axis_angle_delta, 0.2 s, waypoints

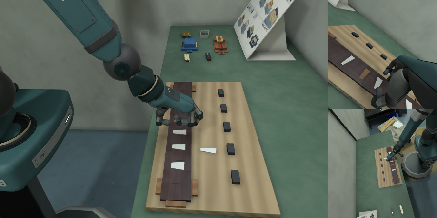R 450 109 41, -2 14 -99, 100 3 -2, 25, tips 16 19 107, 16 75 107, 6 44 74. Base. Camera 484 -407 470, -11 81 -58, 99 10 -5

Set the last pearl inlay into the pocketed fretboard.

position: 0.0 0.0 0.1; rotation: 0.53 -0.12 -0.84 0.3; gripper: 2.6; thumb: 0.0 -0.1 0.0; index: 0.0 0.0 0.0; middle: 0.0 0.0 0.0
base: 0.0 0.0 0.0
